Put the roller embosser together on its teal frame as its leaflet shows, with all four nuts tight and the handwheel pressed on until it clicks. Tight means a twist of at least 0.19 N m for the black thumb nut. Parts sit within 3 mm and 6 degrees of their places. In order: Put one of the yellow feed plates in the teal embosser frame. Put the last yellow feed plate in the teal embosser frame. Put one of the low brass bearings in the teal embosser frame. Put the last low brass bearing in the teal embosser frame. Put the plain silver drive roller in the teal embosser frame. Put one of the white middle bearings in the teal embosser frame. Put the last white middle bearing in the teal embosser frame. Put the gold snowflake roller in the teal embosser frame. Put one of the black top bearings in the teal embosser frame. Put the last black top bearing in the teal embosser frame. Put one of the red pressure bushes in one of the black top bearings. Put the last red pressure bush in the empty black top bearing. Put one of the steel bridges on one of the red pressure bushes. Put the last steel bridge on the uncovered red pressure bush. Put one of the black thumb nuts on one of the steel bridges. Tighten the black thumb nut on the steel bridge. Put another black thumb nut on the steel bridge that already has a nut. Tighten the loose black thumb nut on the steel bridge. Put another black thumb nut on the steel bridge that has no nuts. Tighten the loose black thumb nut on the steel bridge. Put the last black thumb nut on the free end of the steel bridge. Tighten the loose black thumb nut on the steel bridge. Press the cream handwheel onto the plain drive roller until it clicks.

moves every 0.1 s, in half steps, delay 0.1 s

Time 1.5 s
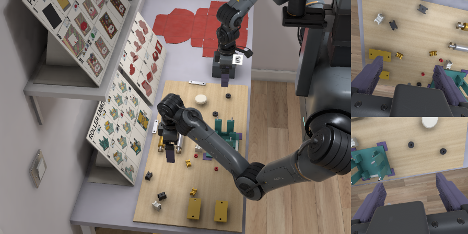C545 R541813620500600500513500599094e592696646 L488821530500600500514500599094e554797476

hold
R500496500 L500496500
R500488500e500488500 L500488500e500488500
R500476500e497474500 L500474500e500474500
R500464500e500462500 L500464500e500462500
R500454500e503458500 L500454500e499458502
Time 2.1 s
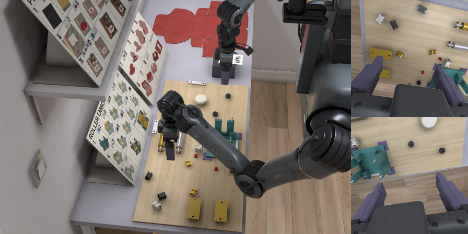C545 R541809620500600500513500599094e593693645 L488816530500600500514500599094e553794476

R500448500e506454500 L500448500e496456502
R500452500e503458500 L500454500e497458500
R500460500e500460500 L500460500e500460500
R500462500e498460499 L500462500e500460500
R500460500e500460500 L500460500e500460500
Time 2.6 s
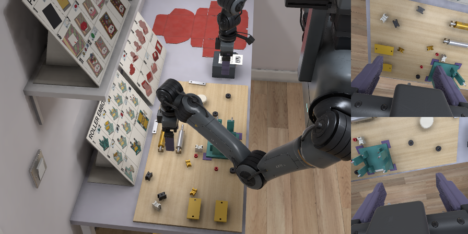C545 R541796620500600500513500599094e593681645 L488804530500600500514500599094e553783476

R500462500e500460500 L500462500e500460500
R500462500e500462500 L500462500e500460500
R500460500e500462500 L500462500e500460500
R500458500e500458500 L500458500e500460500
R500462500e498460499 L500460500e500460500
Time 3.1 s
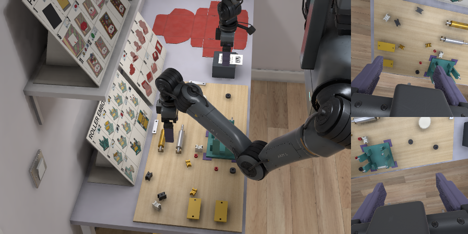C545 R541785620500600500513500599094e593670645 L488793530500600500514500599094e553771476

R500462500e499462502 L500462500e500460500
R500460500e500460500 L500460500e500460500
R500460500e500460500 L500462500e500460500
R500468500e494464500 L500468500e503462500
R500480500e492472501 L500480500e504470498
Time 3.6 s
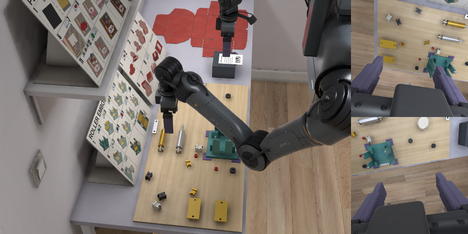C545 R541774620500600500513500599094e593659645 L488782530500600500514500599094e553760476

R500492500 L500492500
hold
hold
hold
hold
hold
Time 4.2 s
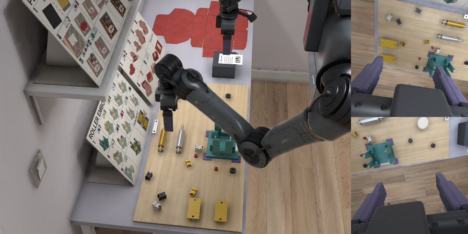C545 R541773620500600500513500599094e592656645 L488780530500600500514500599094e553756475

R499500502
R499504504499496502500
R499508507500492503500e512516510
R500512513499488504500e520526514
R500518516499484504500e527530517
R500524518500480506500e529538519
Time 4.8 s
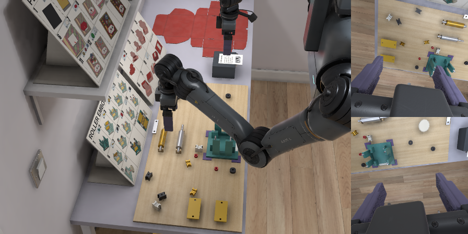C545 R541775622498600499506501600094e595659647 L488780530500600500514500599094e553756476

R503530521501476508500e536550520
R505534522501472508500e543558520
R508540522502470507500e543566518
R513548519503468505500e542570515
R517554514503464505500e543580510
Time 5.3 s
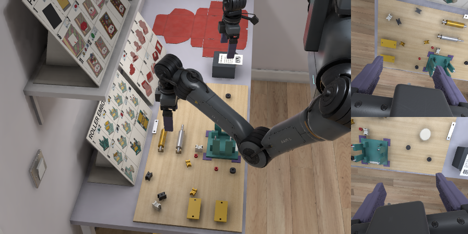C545 R542785628491600498480500598094e605673652 L488780530500600500514500599094e554756476

R521558510503462505500e546586504
R523564504503460503500e549590497
R525568495503458503500e546594492
R527570486503456503500e543594483
R532572477503456500500e539592478
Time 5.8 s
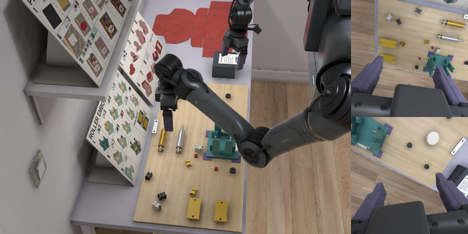C545 R549802628489599497445496584094e617697653 L488780530500600500514500599094e553756476

R529572469501454498500e533590473
R529568462501454498500e531588466
R527564455498456499500e528582463
R527562449497458497500e522576461
R522554448498458499500e519568459
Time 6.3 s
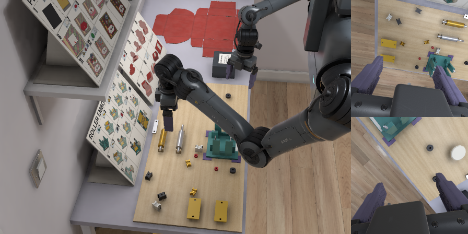C545 R557821618492599492415498553094e627722645 L488780530500600500514500599094e553756476

R521548447498462499500e516560459
R518542450497466497500e511554462
R514534455496470499500e508546465
R511526459497474500500e509536471
R510520466497480500500e506526477
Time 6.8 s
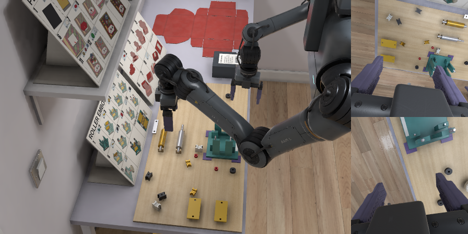C545 R562833605497599487402500522094e630738634 L488780530500600500514500599094e553756475

R506514477497486500500e503518484
R502508488e502510491
R501502496500498500500
hold
hold
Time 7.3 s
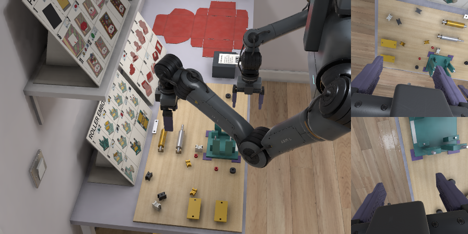C545 R563836600498599486401500513094e631742630 L488780530500600500514500599094e553756476

hold
R500500500500500500460 L501530498500508500464
R500500500500500500460 L504564495500518500500
R500500500500500500460 L513594485500524500500
L519610474500530500500
L531614463500534500500
